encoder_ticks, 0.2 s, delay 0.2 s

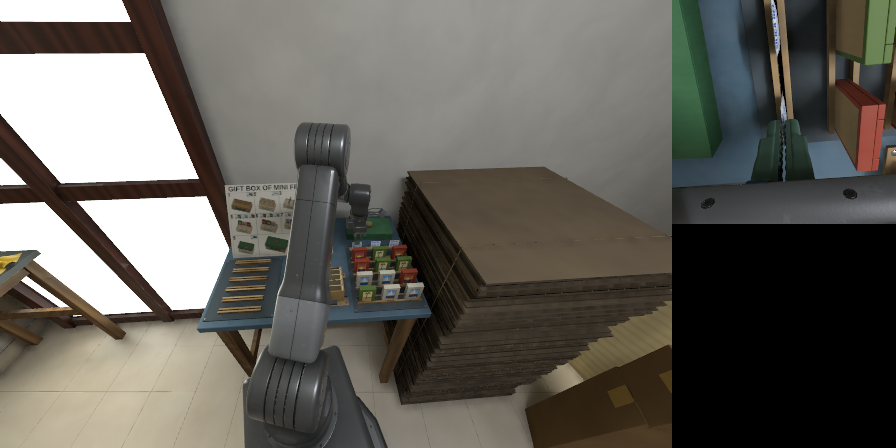R joints 30 52 74 0 54 76, 519 -345 884, 0 0 -100, -96 28 0, 3. Torso joints 478. Base. Camera -88 -31 1530, 73 -26 -63, -34 -94 0
2393,2640,2893,2046,2659,2913,3,478,0,0,2048

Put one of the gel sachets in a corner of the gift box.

2394,2613,2888,2046,2692,2913,0,478,0,0,2048
